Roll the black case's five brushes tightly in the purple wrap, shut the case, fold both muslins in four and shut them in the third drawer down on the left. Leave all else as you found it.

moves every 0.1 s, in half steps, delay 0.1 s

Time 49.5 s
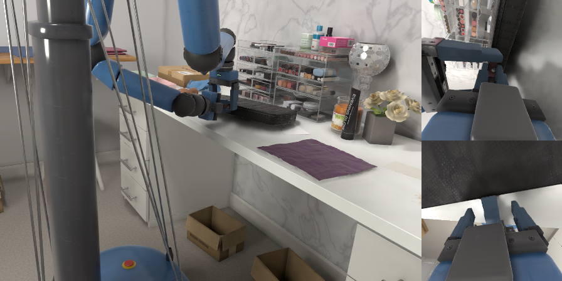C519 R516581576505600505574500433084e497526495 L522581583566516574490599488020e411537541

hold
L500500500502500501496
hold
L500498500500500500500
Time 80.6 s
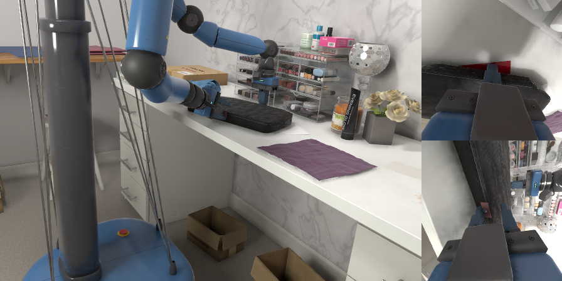C519 R519585577561541568528409530040e464533464 L558591616500600500574500433000e483508601

R504488505 L497500498
R505490508 L494500494
R506490509 L491502492
R509488512 L490502489
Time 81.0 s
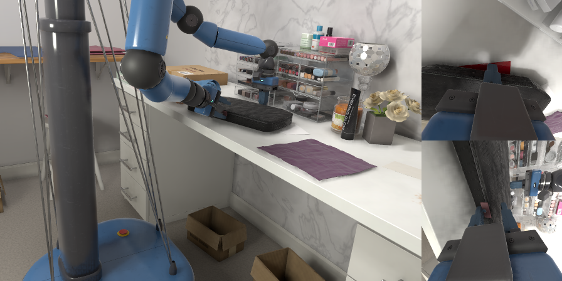C519 R519584577561542568528409531041e464533464 L558591616501600500574499433000e482509601

R512488515 L489504488
R513486517 L486506484
R514484518 L484508483
R517484522 L481508481
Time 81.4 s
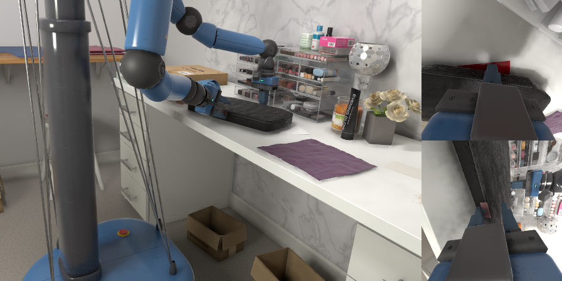C519 R519584577560543567529410532042e463533464 L558590616502600501574499433000e481510601

R517482525 L479510480
R519480526508500495507 L476512478
R521480527
hold
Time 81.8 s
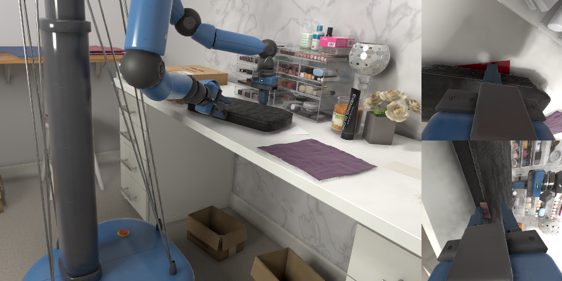C519 R519584577559546566530411534044e463533464 L558590616503600501575499433000e480511601

hold
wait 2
R521478527515500495500
R522478525519500500500
R524478526520500503500
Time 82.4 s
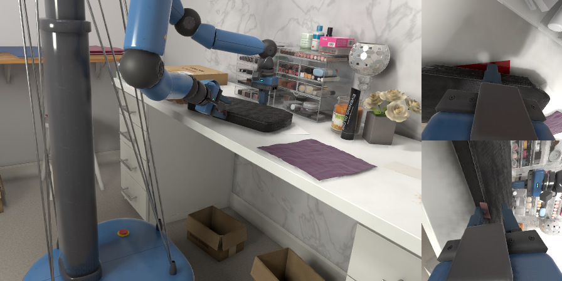C519 R519583577558546567532411533044e463533464 L558590616503600501575499433000e480511601

R524480526521502504500
R524480526523502505500 L478514479
R524480526521500504500
R524478526521500504500
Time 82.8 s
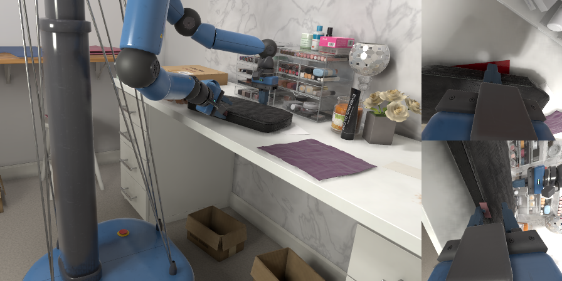C519 R519583576556545570539412527044e460533464 L558590616503600501575499433000e480511601

R525478525523502505500
R525478525523502505500
R525478525521500504500
R525478525521500504500
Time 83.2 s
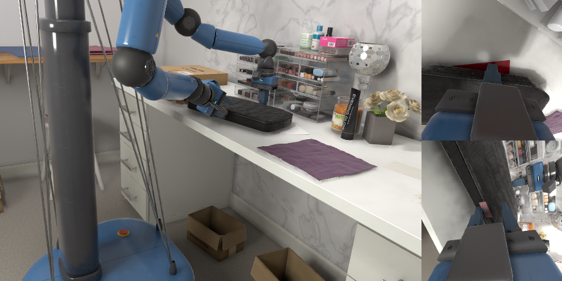C519 R519583576553545572545413521044e458532464 L558590616503600501575499433000e480511601

R526478523523502505500
R527478524522502507500
R527480524523502505500
R527480524523502505500
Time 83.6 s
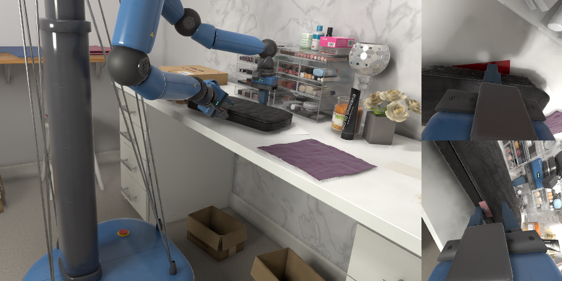C519 R520583576549544575552416515044e455532465 L558590616503600501575499433000e480511601

R528480522523504505500
R528478522521504504500
R528480522521504504500
R528480522521504504500
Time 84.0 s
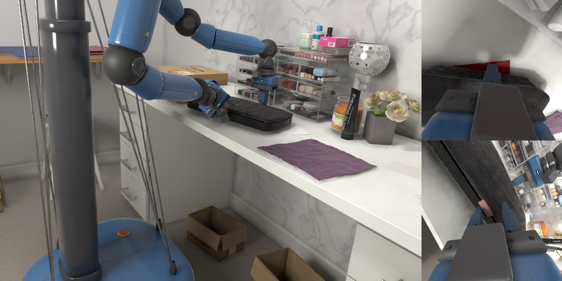C519 R520583576545543579559420509044e452532466 L558590616503600501575499433000e480511601

R528480522521506501500
R528480522518506497500
hold
hold
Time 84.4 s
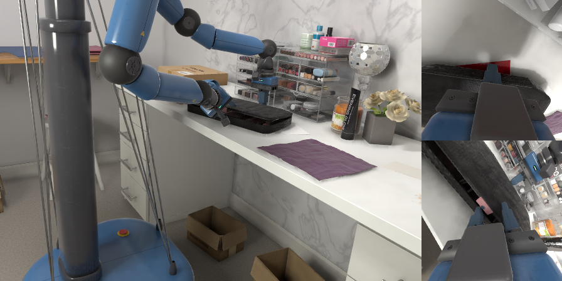C519 R521583575543540581564423504044e450532468 L558590616503600501574499433000e480511601

hold
hold
hold
hold
R520482524 L481510481
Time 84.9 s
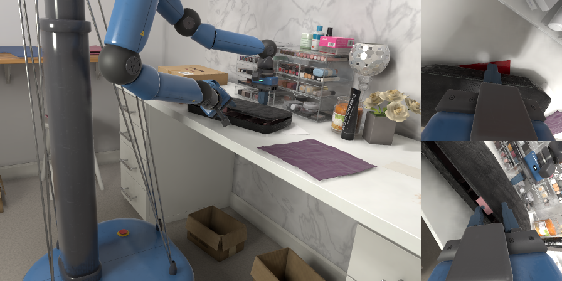C519 R521583575543540581564423504044e450532468 L558590616503600501574499433000e480511601

R518484523 L483510482
R515486521 L484508483
R514486518 L485508486
R511488516507504493506 L489506488
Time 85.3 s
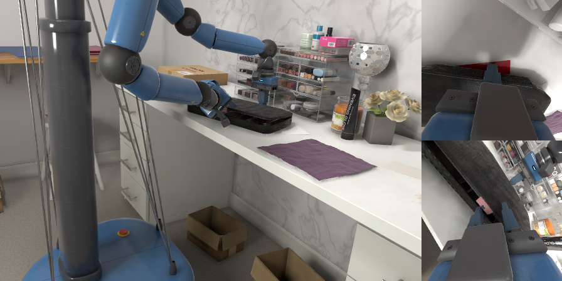C519 R521583575544539581563423503043e450532468 L558590616502600501574499433000e481511601

R509490515 L490504489
R507492511 L491504492
R504492509 L493504493
R503494507 L495502497
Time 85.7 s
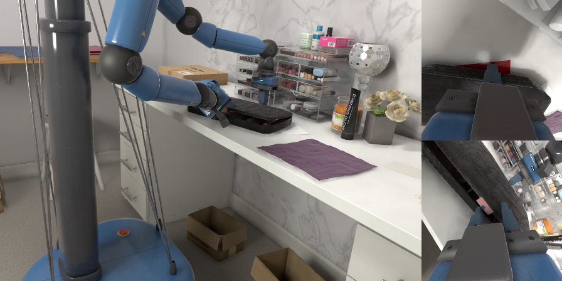C519 R521583575545537581562422502042e450532467 L558590616501600500574499433000e481510601

R501496506 L497500498
hold
hold
R502496504
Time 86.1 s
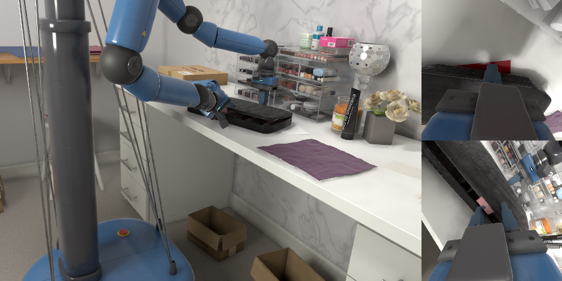C519 R521583574546536581561421500041e451532467 L558590616501600500574500433000e482509601

hold
hold
R500492507500498500500
R502486508498498499500
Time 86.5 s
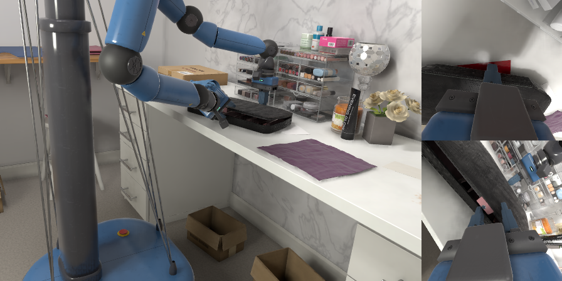C519 R521583574546536581561421500041e451531467 L558590616501600500574500433000e482509601

R502482508497498498500
R502482508495498497500
R504482509495498497490 L498498496
R504482509496500495500
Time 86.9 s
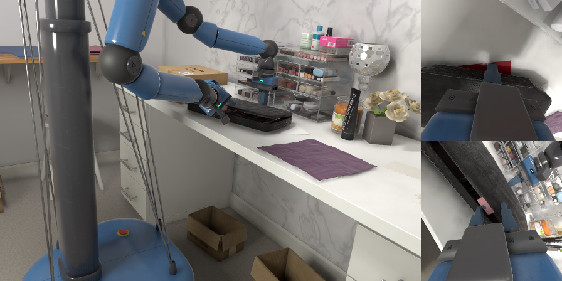C519 R521581575544540580561421505040e450531466 L558591616501600500574500433000e482509601

R504482509498500496500
R504486509499498497500
R504490509501500498503
hold
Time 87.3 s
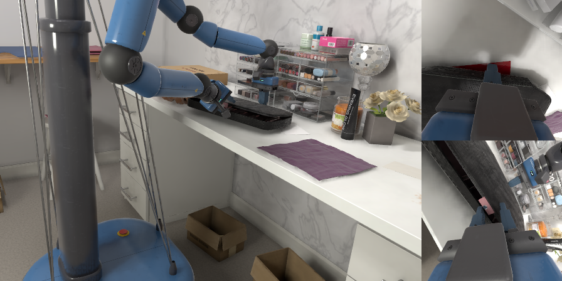C519 R521579575544543579560420510036e451531466 L558590616501600500574500433000e482509601

R504494509506500499500
hold
hold
hold
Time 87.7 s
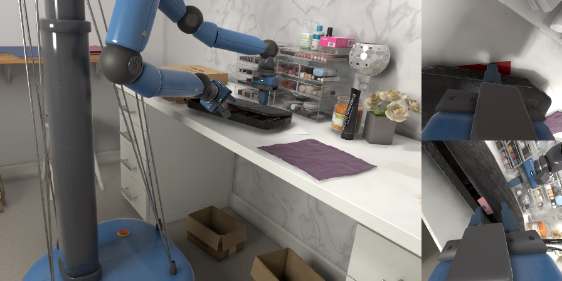C519 R521579575544543579560420510041e451531466 L558591616501600500574500433000e482509601

R500500500500500500500 L500498500500500500500
hold
R499498502 L500498500
hold
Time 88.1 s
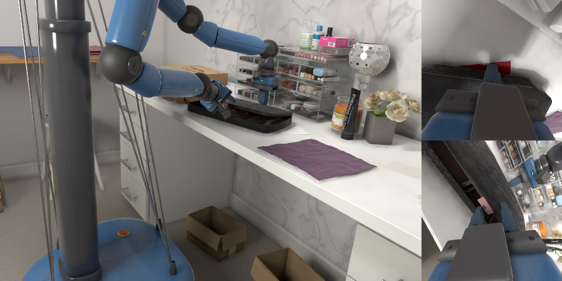C519 R521579575544543579560421510040e451531466 L558590616501600500574500433000e482509601

hold
R499492502497498498500
R500486504495498497500
R501484506493498496500
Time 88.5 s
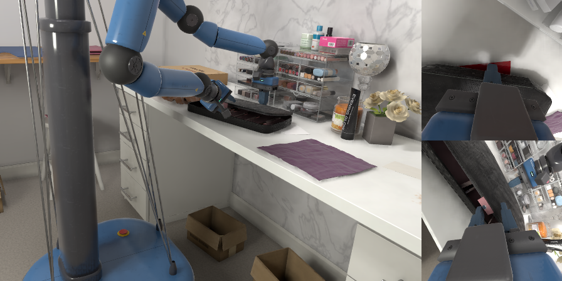C519 R521578576544544579559420511040e451531466 L558591616501600500574500433000e482509601

R501482506492498495500
R502484508488498493500
R501486510487500490500
R501488510487500487500
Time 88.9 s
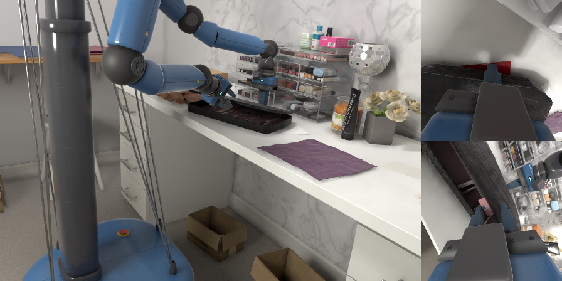C519 R521575577544548576556419518040e453532466 L558591616501600500574500433000e483508602

R501488510485500486500
R501488510484500488500
R503486511484500488500
R503486511484500488500
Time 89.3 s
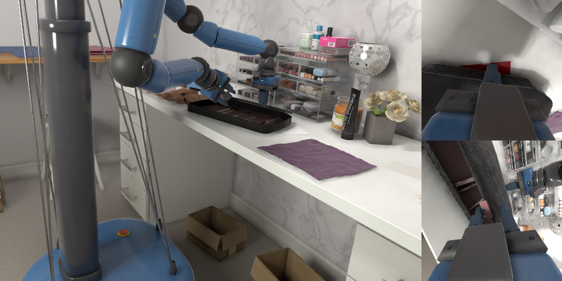C519 R521572579549551570548417528040e457533466 L558591616501600500574500433000e483508602

R501488510484500488500
R501488510486500489500
R501488510486500489500
R501492506491500492500
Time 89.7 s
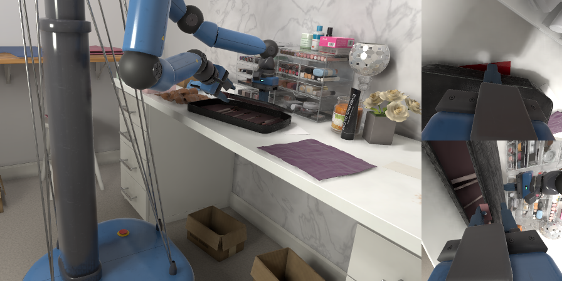C519 R521570581554555564540417538040e462534469 L558591616501600500574500433000e483508602

hold
hold
L502470501504500498500
L502440504506500494500
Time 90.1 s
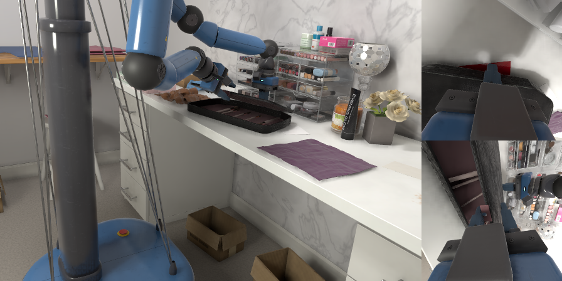C519 R522569582556556562537417541040e463535470 L558591616501600500574500433000e482509601

L502430504506500494500
L504432505506500494500
L506432506506500494500
L499438509508500495500
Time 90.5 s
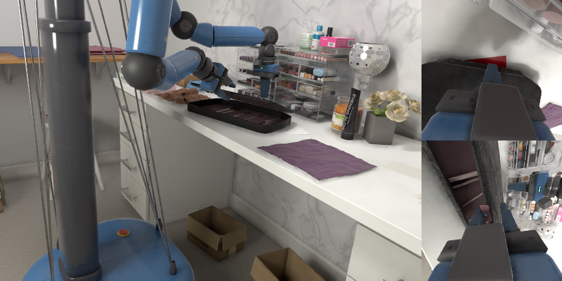C519 R522569582556555562537417541040e463535470 L559576617505600505574499433000e477514600

L476454520506504494500
L450470530504508493500
L439480537506510494500
L438482539506510494500
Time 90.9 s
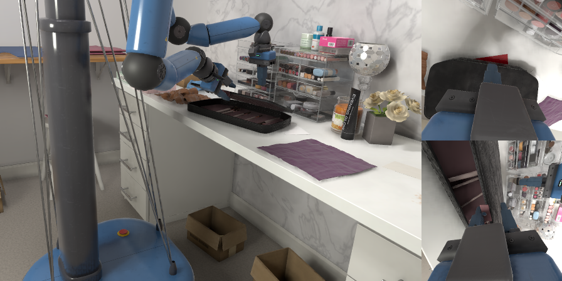C519 R522569582556556562537417541040e463535470 L554566621510599509572499431000e470520600

L437482536503512495500
L439482537503512495500
L439480537506510494500
L440480536506510494500
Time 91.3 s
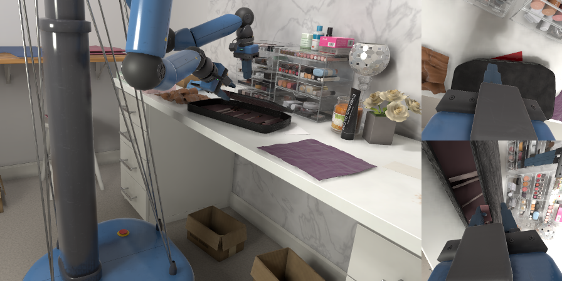C519 R522569582556556562537417541040e463535470 L540562630516598511566498425000e457528601

L440480536505510496500
L438484535503510495540
L432496526503506495540
L424508516505504496540
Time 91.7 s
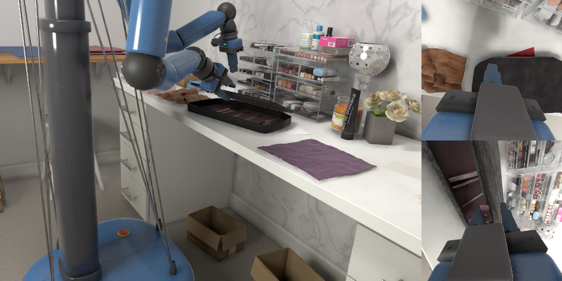C519 R522569582556556562537417541040e463535470 L526557638522597513559497420000e446533601

L423512511504504498540
L422512508504504498540
L421514510504504498540
L423514511504504498540
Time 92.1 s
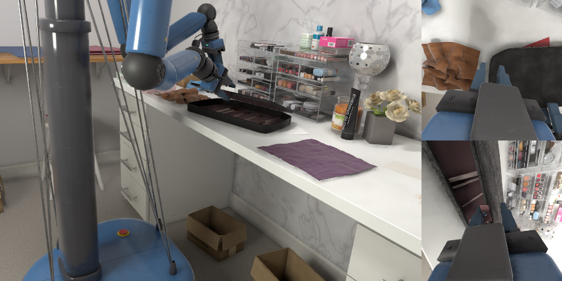C519 R522569582556556562537417541040e463535470 L509559641525596515557498418035e431538597

L423514511504504498540
L423514511504504498530
L423512511504504498500
L429512508504504498500
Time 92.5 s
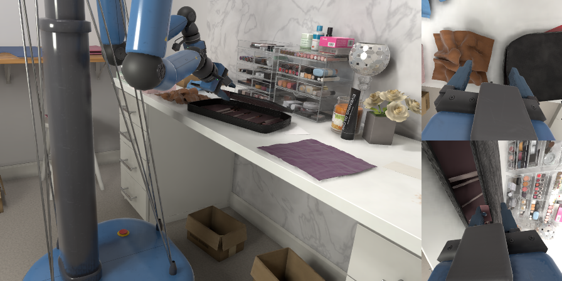C519 R522569582556556562537417541040e463535470 L492562643528594517554499416093e417539589

L456508506
L486502500
hold
hold
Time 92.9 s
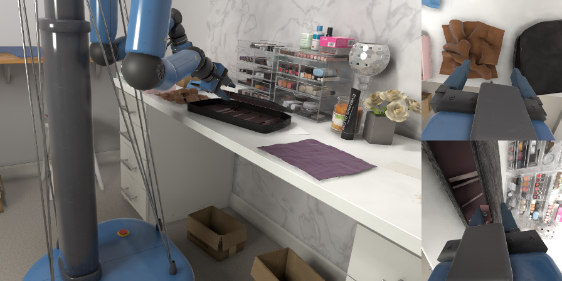C519 R521569582556555562537417541040e463535470 L482564644530594518552500415094e410539583

R506484506494500506500
R510468514488498511500
R511462516485498512500
R512462515486500510500
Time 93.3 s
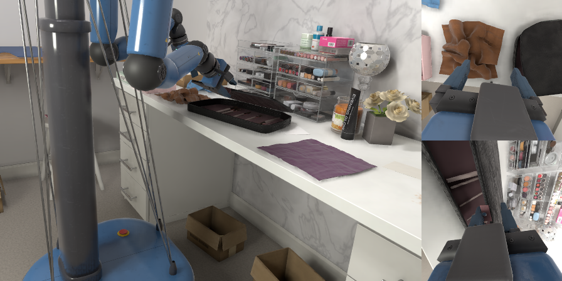C519 R523565583553561559541420545040e463536474 L482564644529594518552500415094e410539583

R512466515489500510500
R512472515492500509500
R513474513494500506500
R513474513492500505500
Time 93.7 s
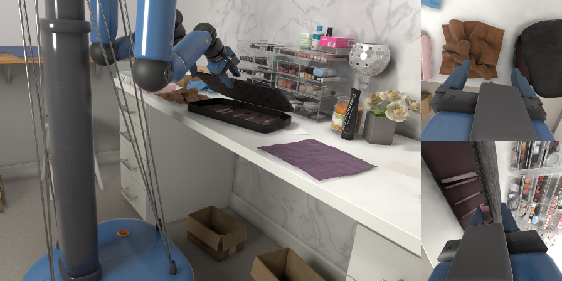C519 R525558586548569554546428552040e467538484 L482564644529594518552500415094e410539583

R511474512492500505500
R510474514494500506500
R514476516494500506500
R516478517494500506500
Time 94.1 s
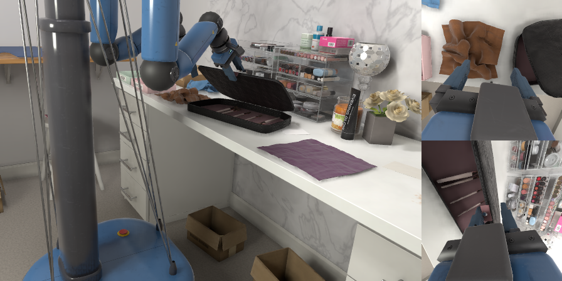C519 R528553589545574550549433555040e470539492 L482564644529594518552500415094e410539583

R516478517493500507500
R516478517493500507500
R514478518492500505500
R514480518492500505500
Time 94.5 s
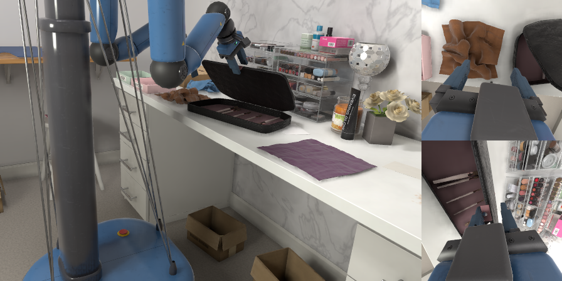C519 R531548593541579547552438559040e475539503 L482564644529594518552500415094e410539583

R517480518493500507500
R517482518493500507500
R518484521493500507500
R518484521491500506500
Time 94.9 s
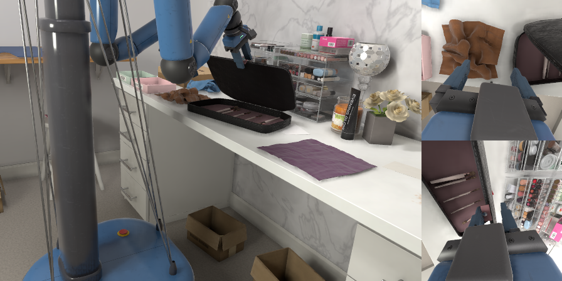C519 R535543597537583542555444562040e481538513 L482564644529594518552500415094e410539583

R518484521491500506500
R518484521493500507500
R518486521494500506500
R518488521494500506500
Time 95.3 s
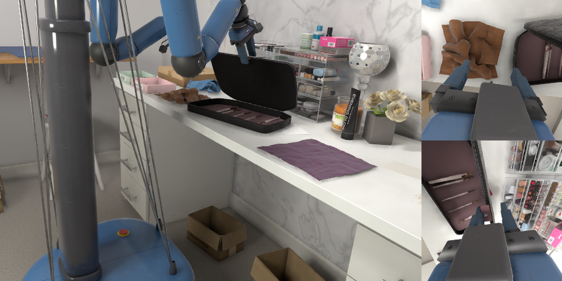C519 R539540601532587537558451565040e487534523 L482564644529594518552500415094e410539583

R520488522494500506500
R520488522492500505500
R520490522492500505500
R520490522494500506500
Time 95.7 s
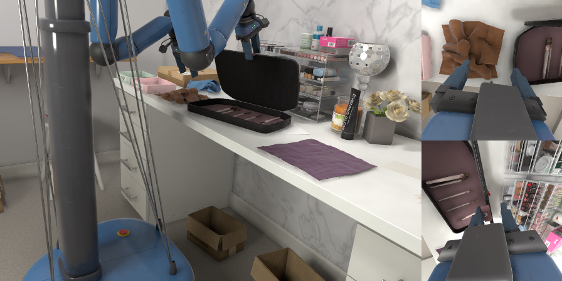C519 R543538606528590532560457568040e493530531 L482564644529594518552500415094e410539583

R523490524493500507500
R525492528493500507500
R524494529493500507500
R524494526491500506500
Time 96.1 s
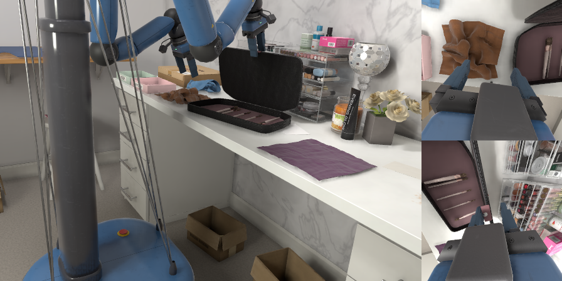C519 R548536612523593527562464570040e499524539 L482564644529594518552500415094e410539583

R514496516495500504500
R504498505
hold
hold
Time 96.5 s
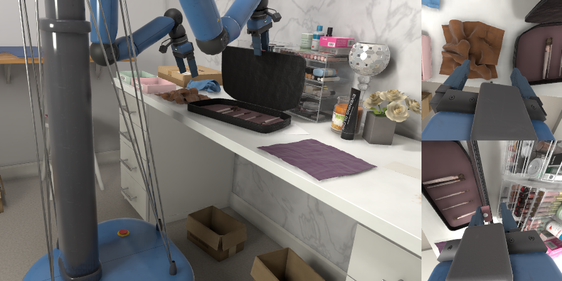C519 R551535616520595523563469571040e503520544 L482564644529594518552500415094e410539583

hold
hold
R502500504497500501500
R506500506496500502500
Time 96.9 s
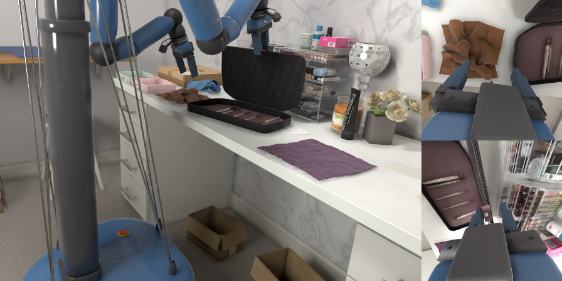C519 R551535615520595524563469571040e502520544 L482564644529594518552500415094e410539583

R507498507
R507498507498500503500
R507498507496500502500
R507500507496500502500
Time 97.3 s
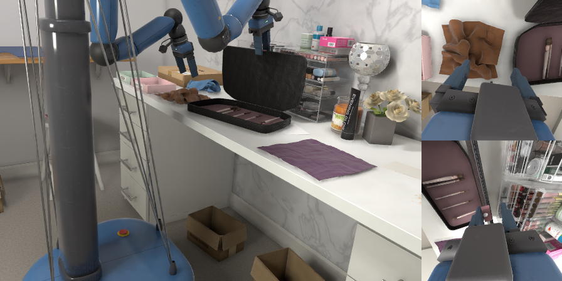C519 R553535617518596521564472572040e504518546 L482564644529594518552500415094e410539583

R506500509
R506498509497500501500
R506500506496500502500
R506500506
